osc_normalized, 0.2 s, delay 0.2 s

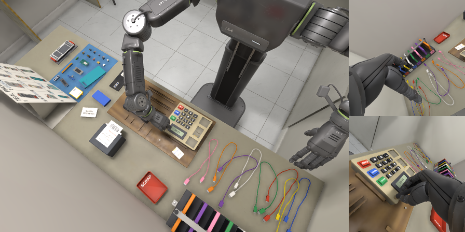R 530 -111 916, -1 0 -100, -15 99 0, 11, tips 13 28 104, 20 51 106, 5 51 106, -9 34 55, -18 32 50. L 424 332 1207, 0 0 -100, -100 0 0, 81, tips 13 10 103, 18 -89 104, 3 -90 105, -11 -90 102, -24 -88 86. Base. Camera 711 111 1738, -28 -23 -93, -58 81 -3

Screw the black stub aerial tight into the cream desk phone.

[0.002, -0.003, 0.002, 0.001, 0.001, -0.020, 1.00, 0.003, 0.015, -0.008, 0.001, -0.005, -0.007, 0.000, -0.009, -0.008, 0.000, 0.001, -0.019, 0.002, 0.007, -0.007, -0.001, -0.002, 0.001, 0.000, 0.000, 0.000, -1.00, 0.000, 0.000, 0.000, 0.000, 0.000, 0.000, 0.000, 0.000, 0.000, 0.000, 0.000, 0.000, 0.000, 0.000, 0.000, 0.000, 0.000, 0.000]
